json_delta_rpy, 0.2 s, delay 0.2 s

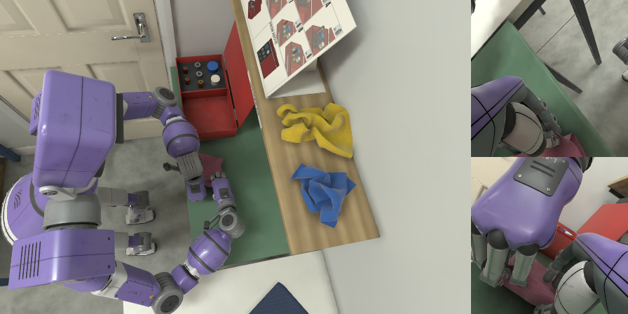R 440 39 34, -8 43 -90, -2 90 44, 32, tips 15 23 124, 21 70 125, 4 70 125, -12 70 121. L 368 39 34, 13 41 -90, -1 91 41, 0, tips 15 -42 124, 23 -52 125, 6 -51 126, -13 -47 122. Base. Camera 364 -247 1113, 15 34 -93, 98 -15 11

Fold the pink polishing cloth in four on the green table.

{"right": {"position": {"x": 0.6, "y": -1.9, "z": 0.5}, "grip": 0.33}}
